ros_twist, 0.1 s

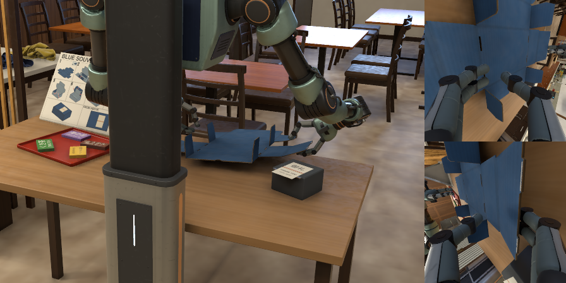R 488 -259 87, -4 79 -62, -5 -62 -79, 40, tips 0 -29 145, 12 28 147, -12 28 147. L 482 128 93, 4 -74 -67, -3 -67 74, 18, tips 0 18 146, 12 -17 147, -12 -18 147. Base. Camera -1281 -653 715, 88 35 -33, 38 -92 3

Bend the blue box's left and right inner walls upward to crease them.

right_twist: {linear: {x: 0.000, y: 0.000, z: 0.000}, angular: {x: 0.00, y: 0.00, z: 0.00}}
right_gripper: {position: 0.040}
right_thumb: {thumb_x: 0.000, thumb_y: 0.000, thumb_z: 0.000}
right_index: {index_x: 0.000, index_y: 0.000, index_z: 0.000}
right_middle: {middle_x: 0.000, middle_y: 0.000, middle_z: 0.000}
left_twist: {linear: {x: -0.010, y: -0.181, z: -0.012}, angular: {x: 0.11, y: -0.12, z: -0.01}}
left_gripper: {position: 0.009}
left_thumb: {thumb_x: 0.000, thumb_y: -0.015, thumb_z: 0.000}
left_index: {index_x: 0.000, index_y: 0.014, index_z: 0.000}
left_middle: {middle_x: 0.000, middle_y: 0.014, middle_z: 0.000}
cmd_vel: {linear: {x: 0.000, y: 0.000}, angular: {z: 0.00}}
